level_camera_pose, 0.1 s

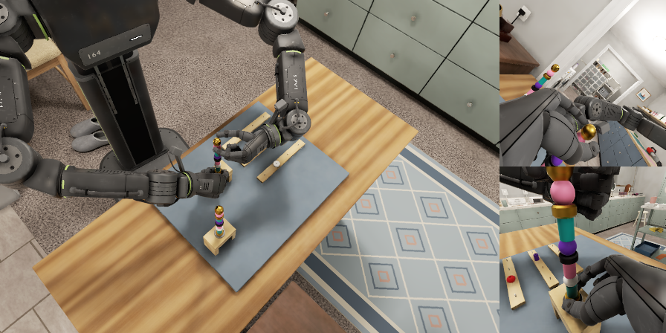R -29 810 436, 14 76 64, 98 -1 -20, 7, tips 23 24 104, 22 49 105, 5 38 52, -8 36 47, -18 35 43. L -26 668 444, -99 0 15, 15 0 99, 18, tips 13 -18 104, 13 -60 105, 5 -37 62, -9 -34 55, -18 -33 50. Base. Camera 892, 6 87 50, 100 -7 0
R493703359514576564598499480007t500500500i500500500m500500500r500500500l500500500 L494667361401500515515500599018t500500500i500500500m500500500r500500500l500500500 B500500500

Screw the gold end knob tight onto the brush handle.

R493705360513576563598499481000t492521493i494482492l501499501 L494667361400500492492500600018
